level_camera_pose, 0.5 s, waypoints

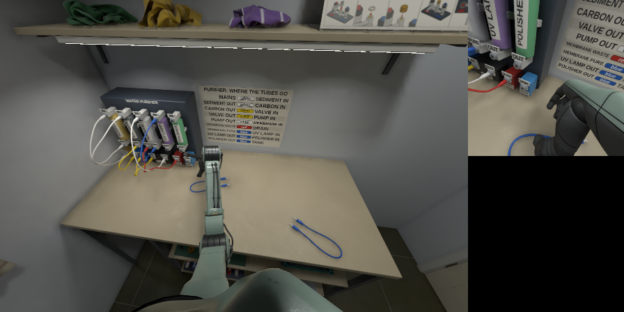R -182 660 597, -37 93 -5, 10 9 99, 41, tips 19 15 142, 19 98 143, 8 53 90, -14 48 80. Base. Head -54 43. Camera 756, 0 68 73, 100 0 0
R455665399463593495510509599041t500500500i500500500m500500500r500500500 B500500500 E500500

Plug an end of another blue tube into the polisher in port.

R480672406510599503477499597041m500499499
